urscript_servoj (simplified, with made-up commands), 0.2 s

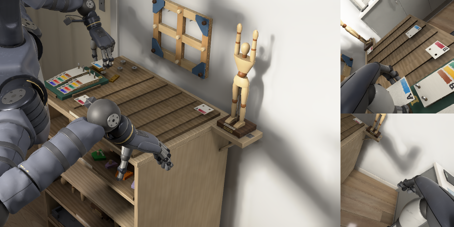R joints 108 108 -83 137 -83 74 -169, 341 -360 257, 0 0 -100, 94 34 0, 96, tips 15 -12 123, 21 106 124, 4 106 125, -13 107 122, -28 104 102. L joints 61 102 -80 89 136 -65 -89, 352 538 99, 1 0 -100, -49 87 0, 51, tips 15 -13 124, 24 -79 125, 6 -79 125, -10 -42 56, -22 -42 51. Torso joints 644. Base. Camera 126 -1453 1109, 21 82 -53, 97 -23 4
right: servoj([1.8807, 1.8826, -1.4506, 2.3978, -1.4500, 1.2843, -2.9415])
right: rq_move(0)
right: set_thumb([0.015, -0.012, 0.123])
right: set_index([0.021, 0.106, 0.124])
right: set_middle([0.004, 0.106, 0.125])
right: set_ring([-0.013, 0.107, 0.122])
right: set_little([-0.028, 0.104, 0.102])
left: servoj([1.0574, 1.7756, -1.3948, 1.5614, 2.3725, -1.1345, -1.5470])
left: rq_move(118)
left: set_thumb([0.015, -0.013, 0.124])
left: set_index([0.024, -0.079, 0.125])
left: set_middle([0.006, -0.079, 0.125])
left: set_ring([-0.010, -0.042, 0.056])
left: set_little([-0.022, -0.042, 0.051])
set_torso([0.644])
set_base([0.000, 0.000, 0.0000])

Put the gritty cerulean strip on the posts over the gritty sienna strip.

left: servoj([1.0468, 1.8835, -1.4607, 1.5840, 2.4340, -1.1533, -1.6722])
left: rq_move(157)
left: set_thumb([0.016, -0.026, 0.122])
left: set_index([0.023, -0.073, 0.124])
left: set_middle([0.006, -0.073, 0.124])
left: set_little([-0.022, -0.041, 0.051])
set_base([0.000, 0.000, 0.0002])
